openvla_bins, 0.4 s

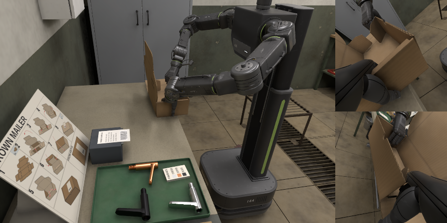R 32 -139 1359, -1 86 51, -49 44 -76, 61, tips 12 -10 103, 11 90 103, 6 37 62, -9 34 55, -18 33 50. L 20 7 1141, 0 88 48, 22 47 -86, 5, tips 14 -30 105, 17 -47 104, 4 -48 105, -10 -49 102, -24 -46 92. Base. Camera 1398, 2 -86 -51

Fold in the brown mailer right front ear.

158 132 120 128 129 129 196 128 128 128 128 128 128 128 128 128 128 128 128 128 128 128 128 128 128 128 128 128 1 128 128 128 128 128 128 128 128 128 128 128 128 128 128 128 128 128 128
